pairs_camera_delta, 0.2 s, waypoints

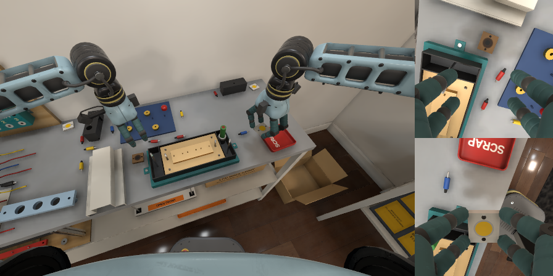R 171 -33 526, 0 58 82, 57 67 -47, 32, tips 19 -24 130, 19 24 130, -19 24 130, -19 -24 131. L -223 -18 520, 1 57 82, -57 -67 47, 58, tips 18 37 131, 19 -37 131, -19 -37 131, -19 37 131. Base. Head 0 55. Camera 1365, 0 -57 -82

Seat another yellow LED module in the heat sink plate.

R: rotation rx=+0.6 ry=+0.4 rz=+0.4 grip=-14 thumb thumb_x=+0 thumb_y=+3 thumb_z=+0 index index_x=+0 index_y=-6 index_z=-1 middle middle_x=+0 middle_y=-7 middle_z=-1 ring ring_x=+0 ring_y=+6 ring_z=-1 | L: position x=-100 y=-10 z=-5 rotation rx=+0.0 ry=-6.0 rz=-7.8 grip=+1 thumb thumb_x=+0 thumb_y=+0 thumb_z=+0 index index_x=+0 index_y=+0 index_z=+0 middle middle_x=+0 middle_y=+0 middle_z=+0 ring ring_x=+0 ring_y=+0 ring_z=+0 | base forward=+0 left=+0 turn_left=-0.1 | head pan=+0.2 tilt=-0.1
